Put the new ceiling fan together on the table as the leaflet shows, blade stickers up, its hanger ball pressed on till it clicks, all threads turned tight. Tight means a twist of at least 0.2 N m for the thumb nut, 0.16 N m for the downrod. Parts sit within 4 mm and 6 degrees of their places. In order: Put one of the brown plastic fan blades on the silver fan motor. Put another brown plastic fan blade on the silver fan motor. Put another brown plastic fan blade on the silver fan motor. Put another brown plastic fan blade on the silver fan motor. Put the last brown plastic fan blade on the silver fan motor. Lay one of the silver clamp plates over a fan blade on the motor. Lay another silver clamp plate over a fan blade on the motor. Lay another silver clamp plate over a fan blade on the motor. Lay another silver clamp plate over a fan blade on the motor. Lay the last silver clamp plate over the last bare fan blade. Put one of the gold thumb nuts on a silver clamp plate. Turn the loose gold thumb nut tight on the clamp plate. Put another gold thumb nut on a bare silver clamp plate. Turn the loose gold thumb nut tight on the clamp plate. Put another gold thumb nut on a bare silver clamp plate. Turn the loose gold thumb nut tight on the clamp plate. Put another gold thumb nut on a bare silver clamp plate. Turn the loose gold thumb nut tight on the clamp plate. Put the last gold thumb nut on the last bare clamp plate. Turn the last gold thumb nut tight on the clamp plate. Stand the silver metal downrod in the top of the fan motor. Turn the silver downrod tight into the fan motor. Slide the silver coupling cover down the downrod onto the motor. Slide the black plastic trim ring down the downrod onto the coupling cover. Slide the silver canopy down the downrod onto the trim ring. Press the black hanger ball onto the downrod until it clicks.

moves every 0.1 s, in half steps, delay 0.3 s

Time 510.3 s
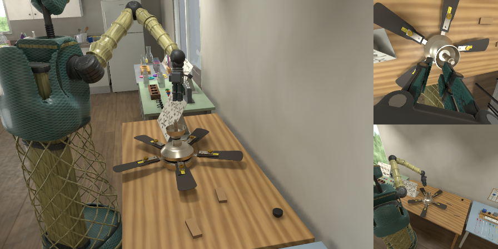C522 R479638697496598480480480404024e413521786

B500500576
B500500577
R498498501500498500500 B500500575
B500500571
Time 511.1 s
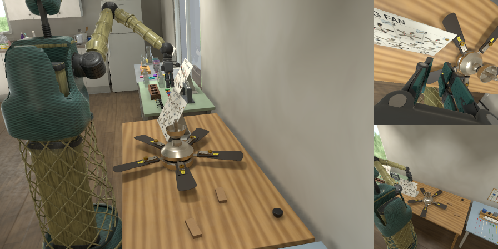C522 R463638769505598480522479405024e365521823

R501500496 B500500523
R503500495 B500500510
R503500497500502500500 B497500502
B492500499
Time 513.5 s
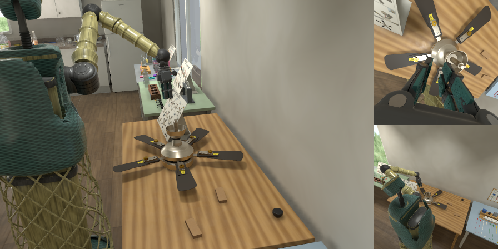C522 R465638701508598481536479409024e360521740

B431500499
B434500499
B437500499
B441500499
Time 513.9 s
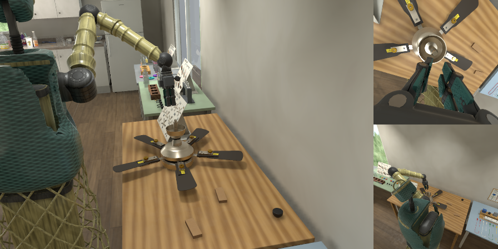C522 R470638669508598481535479409024e365521709

B444500499
B450500500
B454500500
B460500499
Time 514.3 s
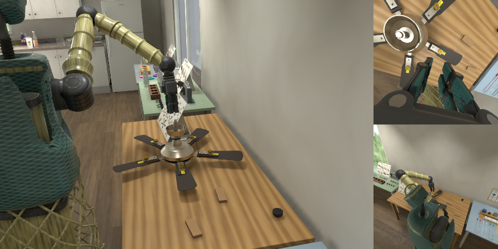C522 R474638642508598481535479409024e370521681

B465500499
B470500500
B477500500
B484500500
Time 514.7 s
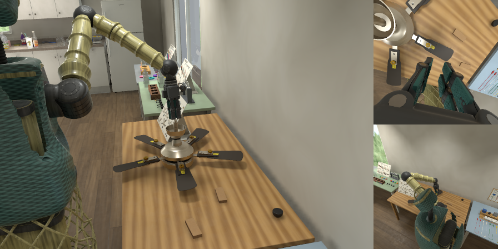C522 R478638621508598481535479409024e373521662

B490500500
B495500499
B499500495
B501500486
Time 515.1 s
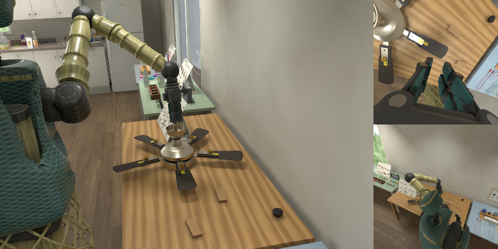C522 R479638611508598481535479409024e375521651

B501500475
R501500497 B500500465
B500500456
R501500496 B501500448
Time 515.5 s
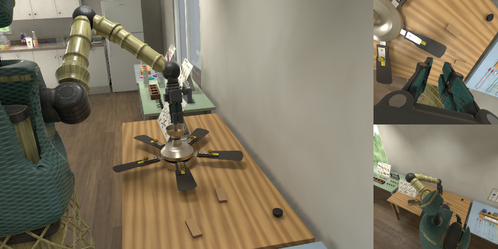C522 R481638607507598480533479408024e377521649

B500500440
R500500500 B500500433
R501498496 B500500428
R501498496 B500500423
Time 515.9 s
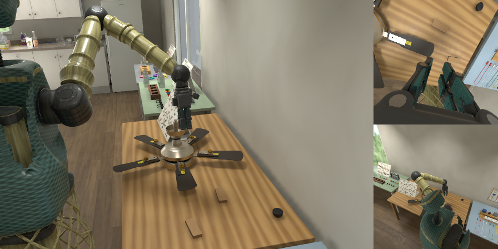C522 R492638587505598480521479405024e394521643

B500500420
B500500420
B500500419
B500500420
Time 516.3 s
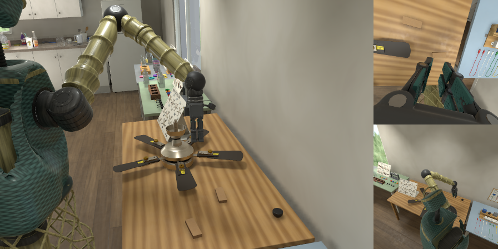C522 R504638551500598479500479402024e421521626

B500500424
B500500427
B500500433
B500500439
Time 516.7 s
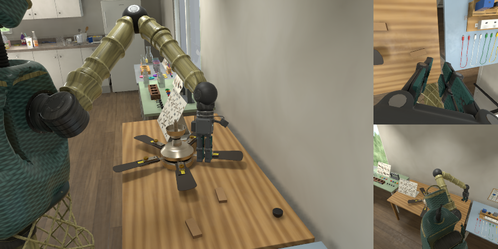C522 R508638509495598480477479405024e445521602

B500500448
R499498503500500500500 B500500456
R499498504 B500500464
B500500474
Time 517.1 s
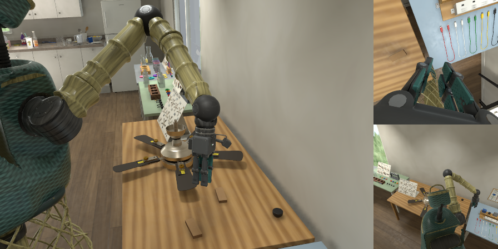C522 R504638473491598481458479412024e461521577

B500500485
R499500504
hold
hold
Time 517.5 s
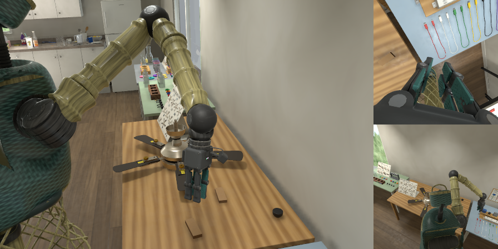C522 R498638455489598483449480417024e467521562

hold
hold
hold
Re505524517
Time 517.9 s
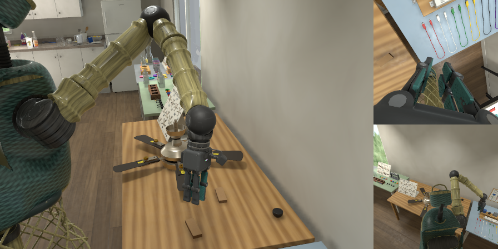C522 R497638454489598483448479417024e467521561

Re510546531
Re510554532
Re508542525
hold
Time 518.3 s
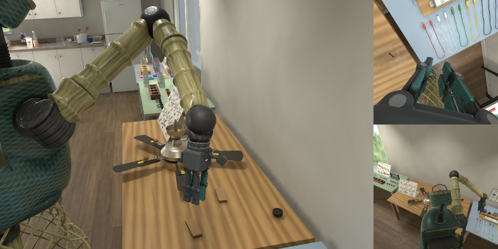C522 R497638453489598482448479417024e468523562

hold
hold
Re498488492
Re493462477
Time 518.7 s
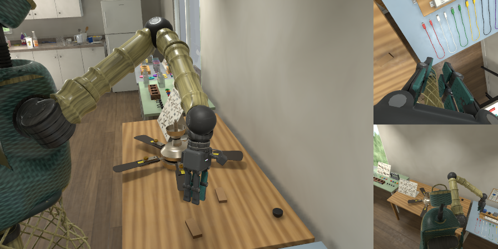C522 R498638454489598482448479417024e469531568

Re489444466
Re487438460
Re487440458
Re488442456
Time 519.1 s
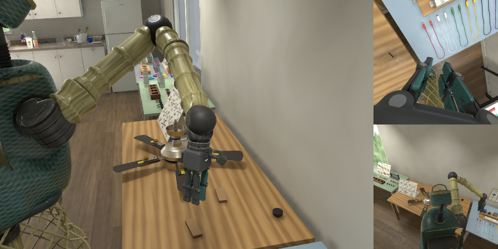C522 R498638454489598482448479417024e469528565

Re489446457
Re488450456
hold
Re496488489
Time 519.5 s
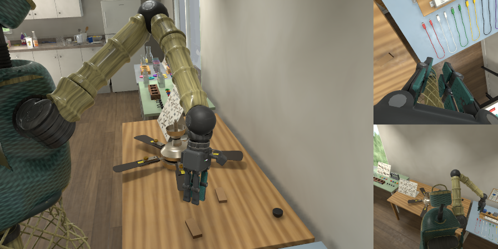C522 R498638454489598483448479417024e466515556

hold
hold
hold
hold
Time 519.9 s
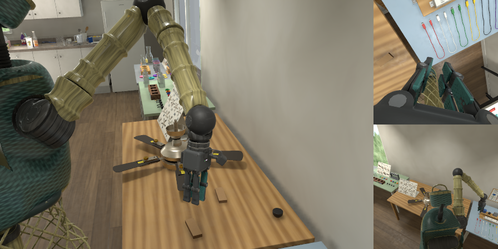C522 R497638453489598483448479417024e464508550

Re495484483
Re489462459
Re485450446
Re484452444
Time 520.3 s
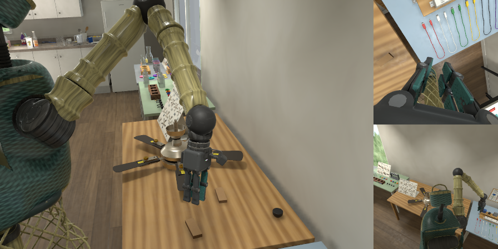C522 R497638453489598483448479417024e464508550

Re485456446
Re487460445
Re488462447
R500498500e489468451
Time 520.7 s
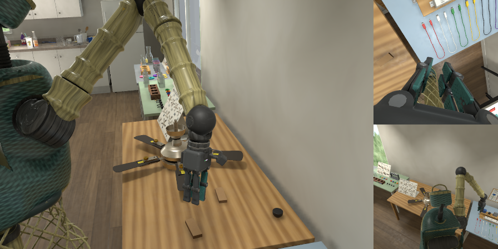C522 R497638453489598483448479417024e461499540

R499498498e492482469
hold
hold
hold
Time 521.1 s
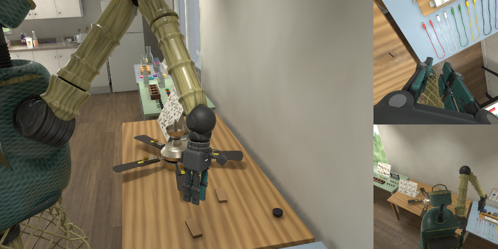C522 R498638454489598483448479417024e459491529

R498500501
hold
Re505510517
Re510524539
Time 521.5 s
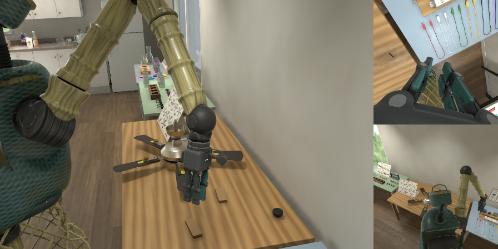C522 R498638453489598483448479417024e458490527

Re512534553
Re513538555
Re514542557
Re514544557
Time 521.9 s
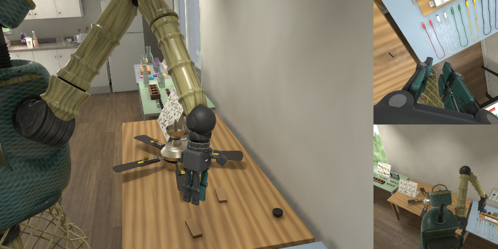C522 R497638453489598483448479417024e460493531

R498500501e516548556
Re513546548
R499500503
hold
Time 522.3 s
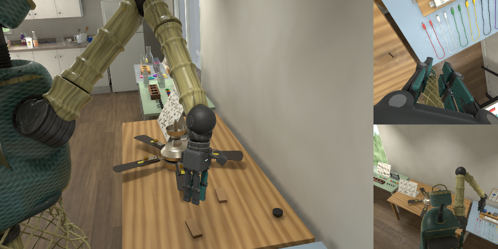C522 R498638453489598483448479417024e462502543

hold
R504494507500492500500
R512486517500482500500
R520474531500468500500
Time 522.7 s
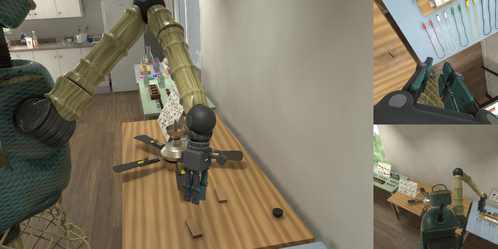C522 R498638454489598482448479417024e464507550

R528462542500452500500
R538450553500438500500e433452508
R545444563500428500500e424440497
R548442565500426500500e426440490
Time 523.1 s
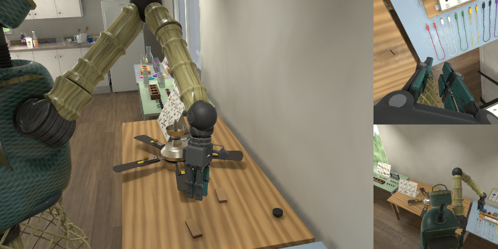C522 R500635457491598481460479411024e460505552

R545448561502430499500
R538456553502440499500
R530466543500454500500e460466479
R520476529500468500500e473474479
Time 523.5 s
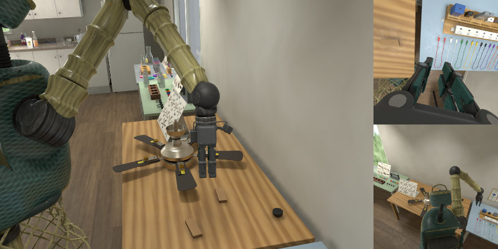C522 R509624470501598479508479403024e445494552

R512484517502480499500e485484486
R504492507e493492492
hold
hold
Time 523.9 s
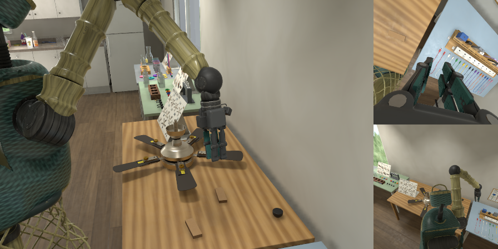C522 R516616479508598481543479412024e436487549

R500500500
hold
hold
hold
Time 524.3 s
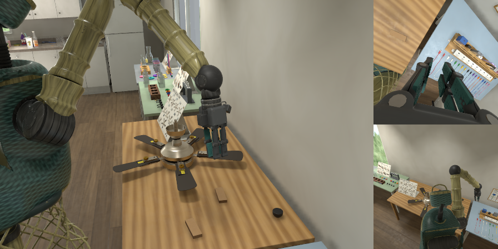C522 R517615480509598482546480413024e435486548

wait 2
Re502506512
Re504520532
Re506532544
Re507538550
Re508534546
R500500500
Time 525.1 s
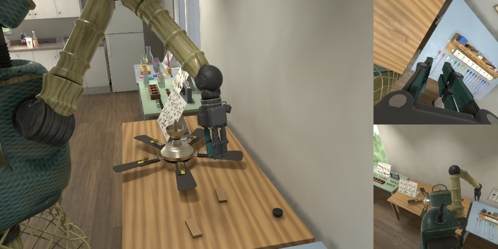C522 R517615480509598482546480413024e435487551

hold
hold
R499500503
hold
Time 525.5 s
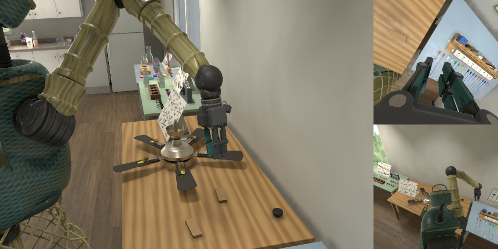C522 R517615480509598482546480413024e437494559

hold
Re501514516
R499498496e506530534
Re509540541
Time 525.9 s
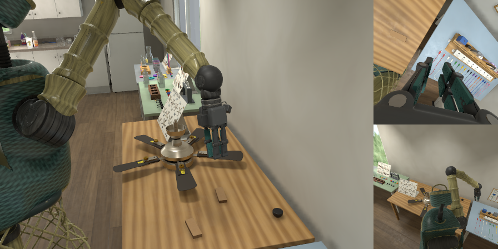C522 R517615480509598482546480413024e437494559

Re509544543
Re509544541
hold
hold
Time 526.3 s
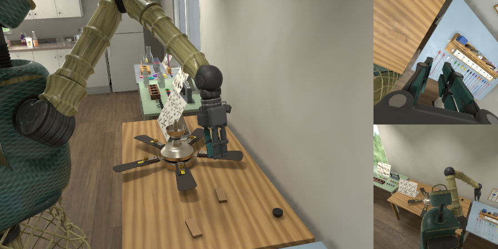C522 R517615480509598482546480413024e438499565

R498500501
R499500503
hold
hold
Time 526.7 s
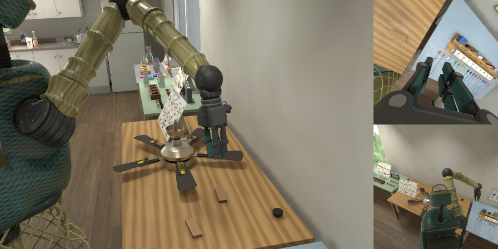C522 R517615480509598482546480413024e439505570

Re503512510
R499500496e508528525
Re510540532
Re509544535
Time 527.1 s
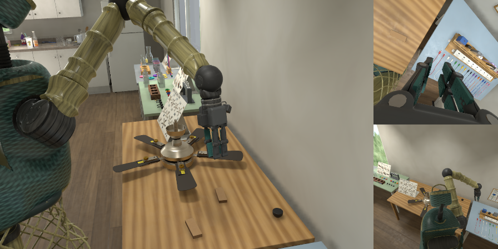C522 R517615480509598482546480413024e439505570

R499500503
hold
hold
hold
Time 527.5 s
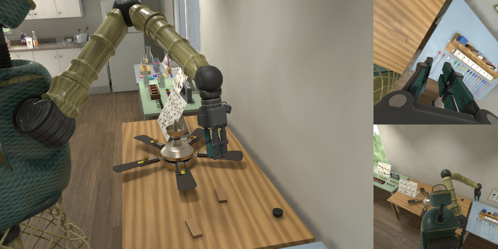C522 R517615480510598482546480413024e441512576

hold
R501500502
hold
Re496480487
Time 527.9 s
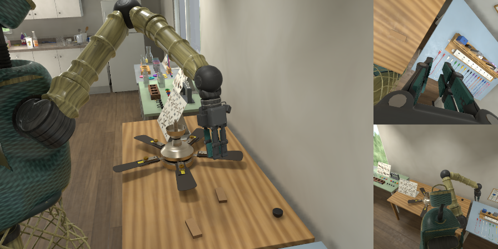C522 R517615480510598482546480413024e441513577

Re491454465
R497498499e487442454
Re486442450
R499498503e486446450
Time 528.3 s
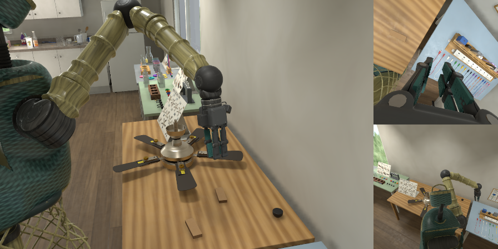C522 R517615480509598482545480413024e441512575

Re488448447
R501498502e489452447
R499498498e491456446
Re491458446
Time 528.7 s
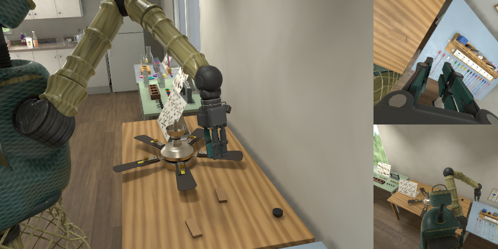C522 R517615480509598482545480413024e438500565

Re494470462
hold
hold
hold
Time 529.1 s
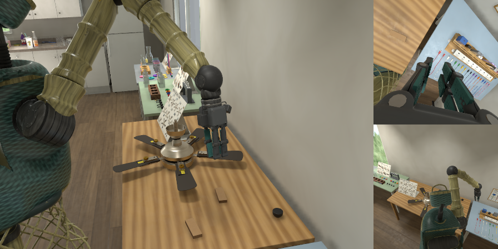C522 R517615480509598482546480413024e436490554

Re502510514
Re505526534
Re506536546
Re509540548
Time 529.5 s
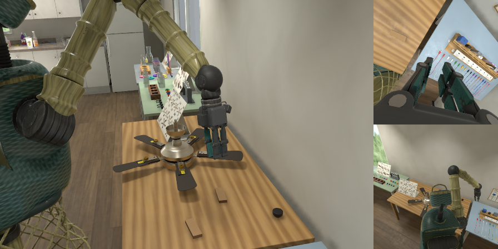C522 R517615480509598482546480413024e436488552

Re508534539
hold
hold
hold
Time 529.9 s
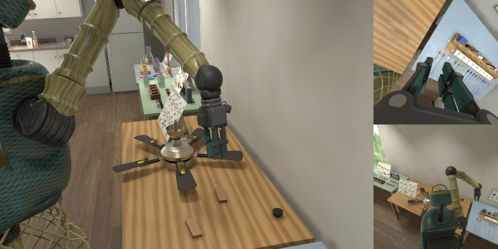C522 R517615480509598482545480413024e437495560

hold
hold
R507510508500496500500
R516522516500492500540
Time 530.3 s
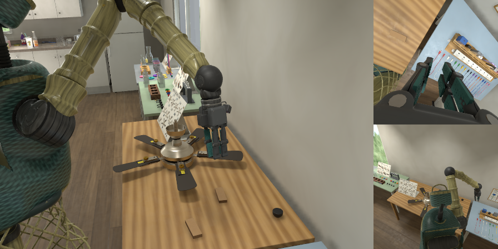C522 R517615480509598482545480413024e437497563

R532544528503488501540
R546564540505484503540
R558580551505478503530e557524482
R565590559505474503500e563530480
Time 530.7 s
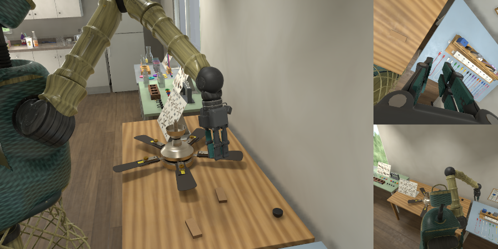C522 R519618482510598482548480415024e439498563

R567594561504472501500e567536479
R568594562504472501500e569542478
R568592562505472503500e569546480
R568594562505472503500e570554482
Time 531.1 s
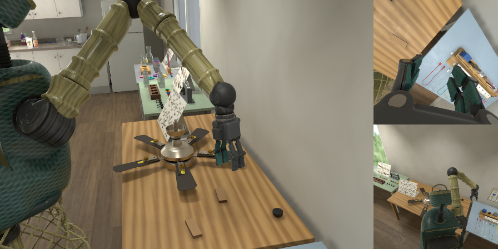C522 R531634492509599487561484423066e451504560

R568594562505474503500e567560485
R566594563505474503500e565568486
R565592561505472503500e562572489
R567592561505472503500e560578490
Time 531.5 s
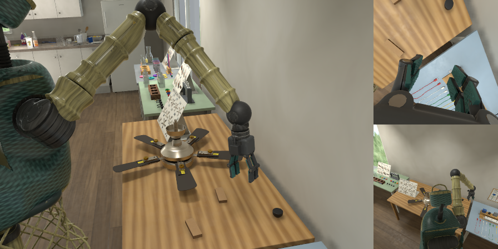C522 R545655505509599491576488436066e466515557

R567592561503474503500e556586493
R568594562503474503500
R568594562503472503500
R567594561503472503500e545602490
